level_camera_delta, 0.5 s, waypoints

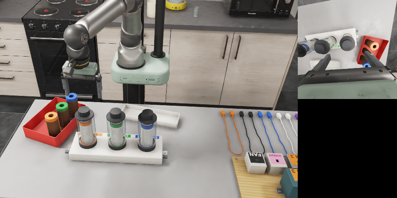R -224 634 893, 0 100 0, -100 0 10, 110. Base. Camera 911, 1 59 81, 100 -2 0

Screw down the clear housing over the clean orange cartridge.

R526483601500476501500 B500500500
